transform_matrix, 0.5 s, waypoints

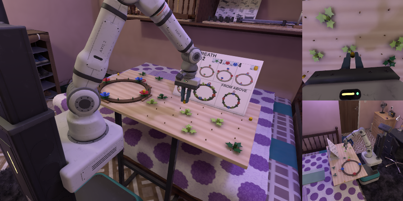R 446 -262 103, 0 -1 -100, 0 100 -1, 14. Base. Camera -304 -523 506, 75 46 -47, 54 -84 4
matrix: -1.000 0.003 -0.003 0.446 0.003 1.000 -0.012 -0.262 0.003 -0.012 -1.000 0.103; gripper: 0.014
base: 0.000 0.000 0.000

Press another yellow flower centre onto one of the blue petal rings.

matrix: -1.000 0.002 0.000 0.463 0.002 1.000 -0.006 -0.068 0.000 -0.006 -1.000 0.103; gripper: 0.007
